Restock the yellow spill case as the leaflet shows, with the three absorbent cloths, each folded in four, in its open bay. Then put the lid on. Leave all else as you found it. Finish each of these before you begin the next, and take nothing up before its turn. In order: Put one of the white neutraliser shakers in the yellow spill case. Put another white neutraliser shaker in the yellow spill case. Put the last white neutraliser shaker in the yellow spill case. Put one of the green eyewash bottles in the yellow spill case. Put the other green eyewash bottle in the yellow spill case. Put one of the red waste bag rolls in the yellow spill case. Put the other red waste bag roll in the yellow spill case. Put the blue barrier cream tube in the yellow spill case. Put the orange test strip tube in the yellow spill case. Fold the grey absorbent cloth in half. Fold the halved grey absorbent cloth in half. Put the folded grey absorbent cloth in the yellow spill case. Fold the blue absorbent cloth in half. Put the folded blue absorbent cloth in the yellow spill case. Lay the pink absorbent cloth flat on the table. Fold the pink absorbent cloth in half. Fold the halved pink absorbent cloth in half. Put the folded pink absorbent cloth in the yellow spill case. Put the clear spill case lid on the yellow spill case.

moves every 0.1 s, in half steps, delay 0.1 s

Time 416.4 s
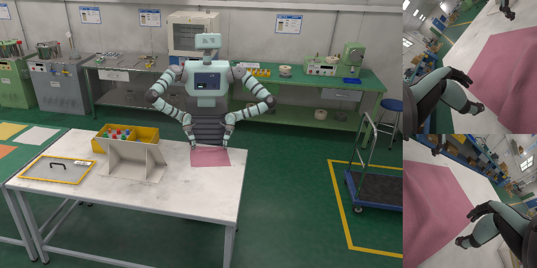C529 R486785709500600501531501405048t512509604i518570605m503570605e420697719 L544785710500600501521499598049t512491604i518430605m503430605e618714739

R524504484499528498500e534526492 L486506494497470499500
R524504486499524498500 L487506495499472498500e471532499
R521504488498522501500 L488506494500474500500e473526500
R516504492498516501500 L491502495500482500500
R512502497500512500500 L493502499500488500500
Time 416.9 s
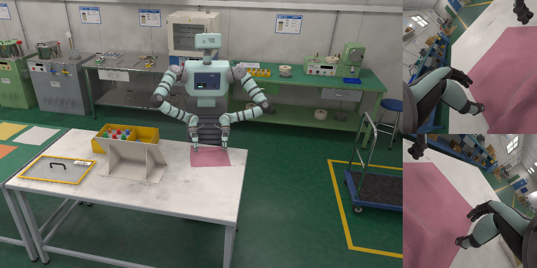C529 R492787705500600500509500400049t512509604i518570605m503571605e428703718 L540788707500600500496500600049t512491604i518430605m503430605e611722739

R504500498 L496500502
R500498500
hold
hold
R499504503 L499504503
R499510503 L498510501
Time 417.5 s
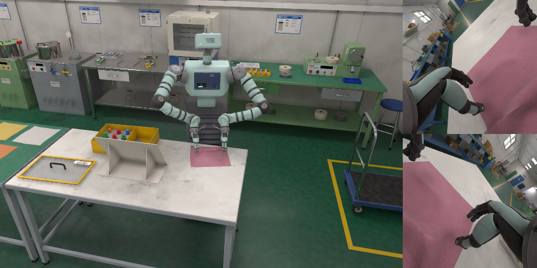C529 R493788704500600500506500400049t512509604i518570605m503571605e429704718 L540788707500600500494500600049t512491604i518430605m503430605e610724740

R501518502 L498518501497498499500
R498526501 L499524503
R498528501 L501526502
R499526503 L499526503
R499520503e510512502 L498520501
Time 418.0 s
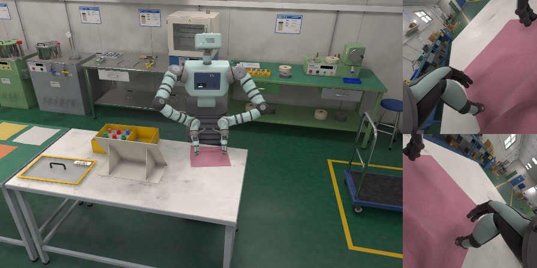C529 R493796704500600500506500400049t512509604i518570605m503571605e430709720 L540796707500600499493501600049t512491604i518430605m503430605e608727741

R501512502 L500512500
R501504502498500501500 L501504502
hold
L499498503
hold
R498498501
R498504501 L500504500
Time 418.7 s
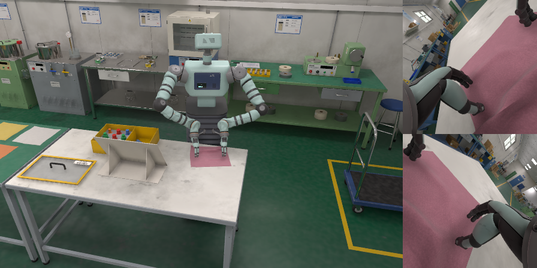C529 R493798704500600500507500400049t512509604i518570605m503571605e431710720 L540798707500600499493501600049t512491604i518430605m503430605e608728742

R501508502 L500512500
R501506502 L499514503
R499504503 L499512503
L499508503
Lt501500500
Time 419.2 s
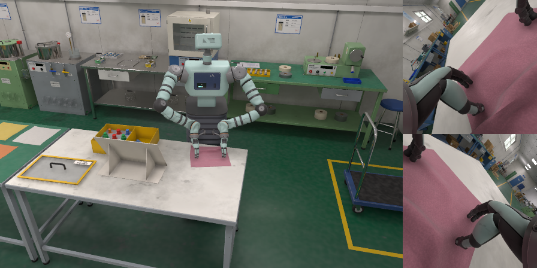C529 R493800705500600500507500400049t512509604i518570605m503571605e432711721 L540800707500600499493501600049t512492604i518430605m503430605e607729742

R500500500 L501506502
L501504502
R500500500 Lm500499501
R500500500 Lt502500501
Li500499500m500498501
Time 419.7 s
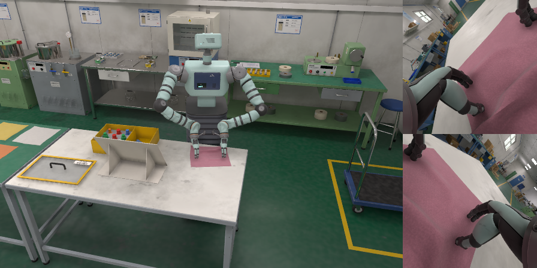C529 R493800704500600500506500400049t512509604i518570605m503570605e432712721 L540800707500600499493501600049t512492604i518430605m503430605e607729742

R499500503t501499500 L500502504
R498502501
L501504502
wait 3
Rt500501500 Lt501499500i500502500m500501500
Rt500507500i500496500m500498500 Lt500495500i500504500m500502500
Rt501514499i499491500m500496500 Lt501484498i500511499m500506499
Rt501519498i499488499m500494500 L499502503t502473494i500517497m500510498
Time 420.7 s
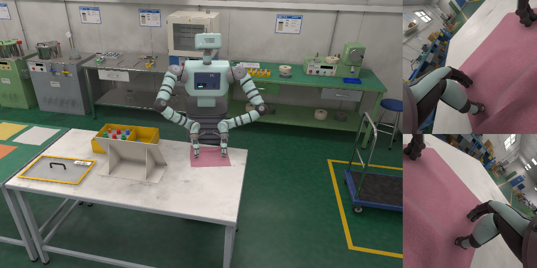C529 R493800704500600500507500400047t513510604i518569605m503570605e432712721 L540800707500600500493500600048t513491605i518432605m503430605e607729742

Rt501519497i500488498m500493499 Lt502472493i500518497m500511498
Rt501511498m500493499 Lt501484496i500511498m500509499
Rt500503500i500495500m500494500 L499500503t499516503i500490502m500497502
Rt500497501i500499501 Lt498523505i500484503m500490503
R499496503 L499496503i500484503m500487503
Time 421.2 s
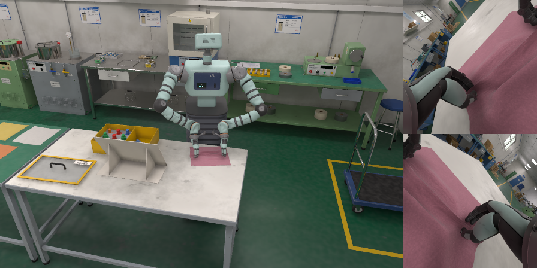C529 R493800704500600499506499400017t514528602i518556604m503560604e432712721 L540801707500600499493501600017t514473602i518445604m503441604e607729742

Rt500499500i500498500m500498500 Lt499513502i500488501m500489502
Rm500498500 Lt500508501m500492501
Rt500502500m500498500 Lt500506500i500497499
Rm500498500 L501502502i500501500
Rt499500500m500499500 Lt501505500m500496500
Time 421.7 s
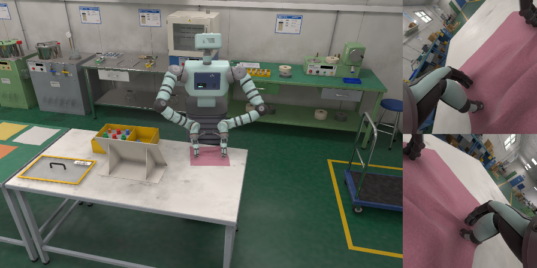C529 R492800704500600500506500400016t514527603i517555604m504557604e432712721 L540800707500600499493501600045t512488605i518430605m504431605e607729742

Rt499498500 Li500502500m500497500
Rt499498501i500500501
Rt500498501 Li500501500m500499501
Rt500498501i500501501 Lt501503500
R501500502i500501500m500500501 Lm500500501
R501502502i500502500 L501504502t501502500
R499504503t500497500i500503500m500501500
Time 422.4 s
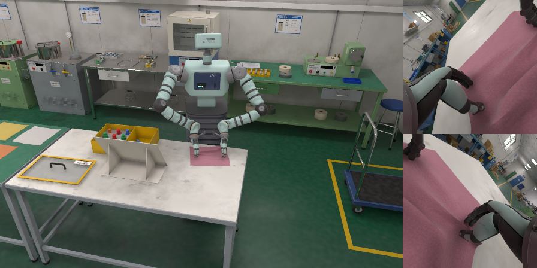C529 R493800704500600499506499400018t513525604i517554605m504556605e432712721 L540800707500600499493501600046t513491604i518433605m504431605e607729742

Rt500496500i500503500m500502500 Lt500501500m499500500
Rt500495501i500503501 Lt501500500m499501500
Rt500495501i501504501
Rt500498501i501501501m500499501 Lt500499500
Rt501505499i500498499m500498500 Lm500501500
Rt501512497i500493498m500496499
